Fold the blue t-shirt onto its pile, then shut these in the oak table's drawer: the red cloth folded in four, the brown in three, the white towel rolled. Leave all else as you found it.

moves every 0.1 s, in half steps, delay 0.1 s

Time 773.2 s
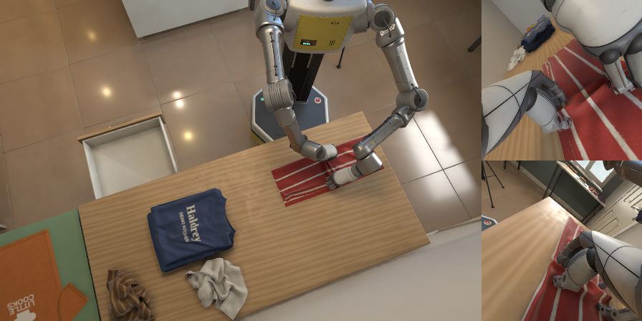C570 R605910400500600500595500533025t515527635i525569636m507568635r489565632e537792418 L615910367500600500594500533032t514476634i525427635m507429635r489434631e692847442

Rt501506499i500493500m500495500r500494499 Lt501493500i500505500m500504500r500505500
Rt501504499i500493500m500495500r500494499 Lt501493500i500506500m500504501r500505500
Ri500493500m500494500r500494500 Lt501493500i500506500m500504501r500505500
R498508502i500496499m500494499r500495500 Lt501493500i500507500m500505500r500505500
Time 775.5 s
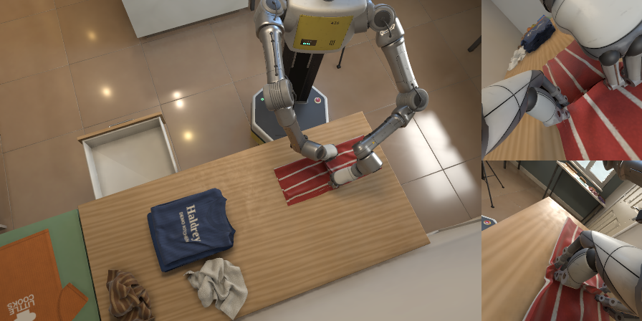C570 R605910399500600499595500533002t516536634i526553635m507556636r488553632e537792418 L615910368500600500594500533001t516462634i526445636m506444636r489449632e692847442

Rt502523492 Lt503476491
Rt502523492 Lt503476491
Rt502523492i496488495 Lt503476491
Rt502523492 Lt503476491
Rt502523492 Lt503476491
Rt502523492 Lt503476491
Rt502523492 Lt503476491
Rt502523492 Lt503476491
Rt502523492 Lt503476491
Rt502523492 Lt503476491
Rt502523492 Lt503476491
Rt502523492 Lt503476491
Rt502523492 Lt503476491
Rt502523492 Lt503476491
Rt502523492 Lt503476491
Rt502523492 Lt503476491
Rt502523492 Lt503476491
Rt502523492 Lt503476491
R494500501t502523492 L500500500t503476491
R494488503t502523492 L500488500t503476491
R496476503t502523492r500498499 L500476502t503477492
R498466504t502523492 L500466502t502477492
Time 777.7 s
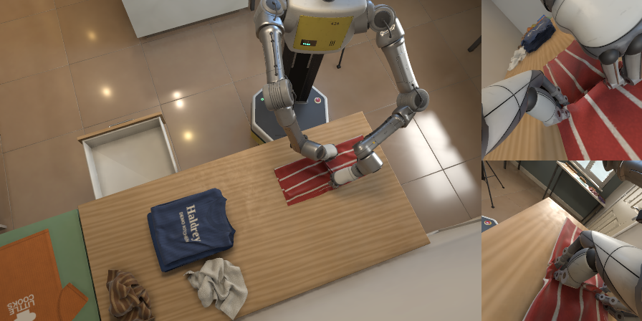C570 R605909399500600500595500533002t516537634i526554635m507556636r488554632e537790418 L615909367500600500594500533000t517461634i526445636m506444636r489449632e692846442

R497460506t502523492m499492496 L500458504t502478492
R498454504t502523492i496487495 L500452504t502478491m500508496
R498452504t502523492 L500448502t502477491
R498450502t502523492 L498448500t502477491
